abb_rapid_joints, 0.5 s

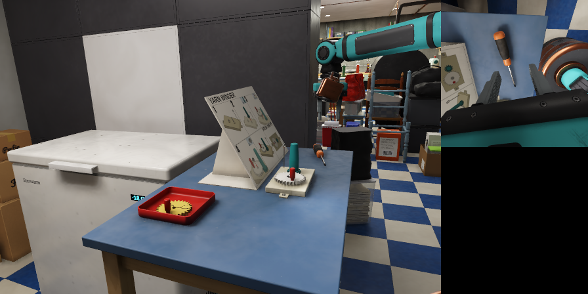R joints 7 -1 98 0 83 -136, 644 -68 152, 0 0 -100, -77 -63 0, 52. Camera 65 974 347, 73 -64 -25, -67 -74 -5
MoveAbsJ [6.5,-1.0,97.6,-0.2,83.3,-135.8], vmax, fine, tool0;
g_MoveTo 52.2;

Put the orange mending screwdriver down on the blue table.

Stop;
